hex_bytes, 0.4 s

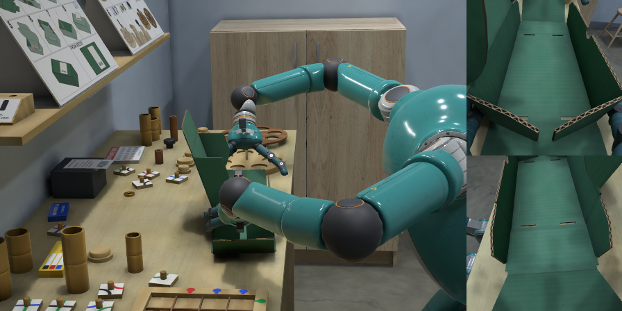R 15 588 1754, -1 71 -71, -100 1 2, 126, tips 0 -97 129, 12 96 132, -12 96 132. L 3 600 1478, 3 57 82, 100 1 -4, 126, tips 0 77 144, 12 -80 144, -12 -73 146. Base. Camera 635, -1 29 96, 100 3 0

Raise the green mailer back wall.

8578469858228017DC00080080080080080080080080080080080080080080080009A800800800800800800800800800800800800
